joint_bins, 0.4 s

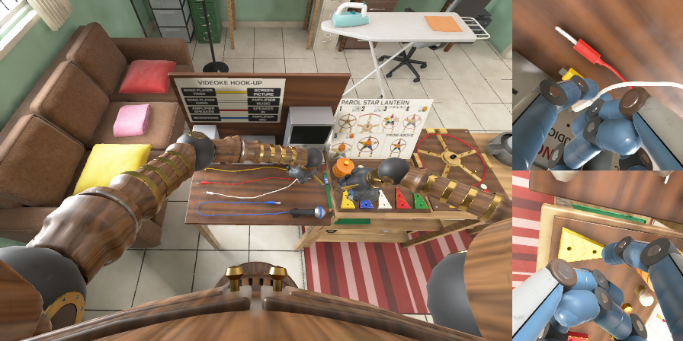R joints 87 73 -127 122 47 -60 81, 480 -386 168, 21 7 -98, 84 -52 14, 0, tips 0 21 146, 20 0 178, 0 -24 107, -20 0 179. L joints -5 57 -102 68 43 -66 87, 622 -207 65, 30 -1 -95, -95 4 -30, 0, tips 0 -20 146, 11 -2 180, 0 24 108, -11 -2 180. Torso joints 582. Base. Head 0 60. Camera 103 -6 1009, 49 0 -87, 0 -100 0

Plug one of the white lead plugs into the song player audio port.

128 128 128 128 128 128 128 0 128 128 130 128 128 128 128 128 128 128 128 128 126 127 133 118 128 127 130 0 128 128 128 128 128 128 128 128 128 128 128 128 128 128 128 128 128 128
